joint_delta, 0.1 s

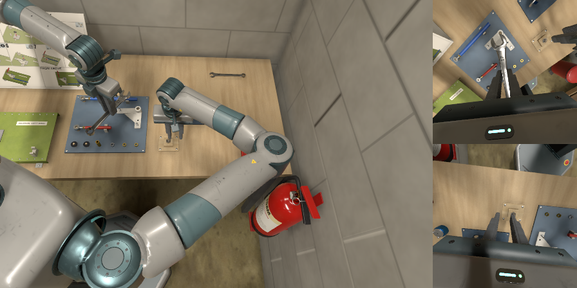R joints 85 29 -93 115 -97 87 -122, 521 -86 82, 1 -1 -100, -47 88 -1, 30. L joints 101 36 -95 130 97 -85 -89, 448 128 182, 0 0 -100, -3 -100 0, 17. Torso joints 726. Base. Camera 104 -372 993, 45 13 -88, 46 -88 10

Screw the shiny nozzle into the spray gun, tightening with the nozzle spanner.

R491466492497491492515500 L498500499501498501501483 T502 B500500500
